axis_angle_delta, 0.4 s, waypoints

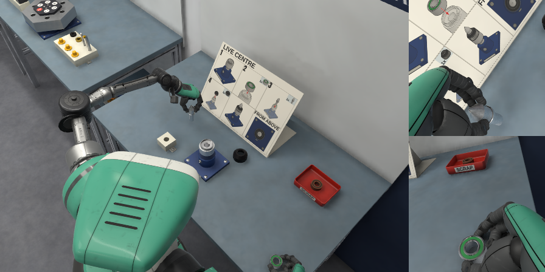R 374 -210 16, 9 76 -64, 99 -13 -2, 22, tips 15 21 124, 15 72 125, 6 44 72, -10 40 64, -21 39 58. L 563 426 106, 0 1 -100, -91 41 0, 18, tips 14 -29 124, 23 -61 125, 6 -62 125, -10 -43 56, -22 -42 51. Base. Camera -60 -335 1170, 42 46 -78, 74 -68 0

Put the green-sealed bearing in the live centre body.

right position: 0.3 1.0 3.0; rotation: 0.22 -0.28 0.93 0.9; gripper: 0.6; thumb: 0.2 2.4 -0.6; index: 0.3 -2.2 -0.6; middle: 0.0 0.0 -0.5; ring: 0.0 0.0 -0.5; little: 0.1 0.0 -0.3
left position: 0.0 0.0 0.1; gripper: 0.3; thumb: 0.2 -2.2 -0.8; index: -0.2 1.2 -0.4; middle: -0.1 1.2 -0.6; ring: 0.0 0.0 0.0; little: 0.1 0.0 0.0
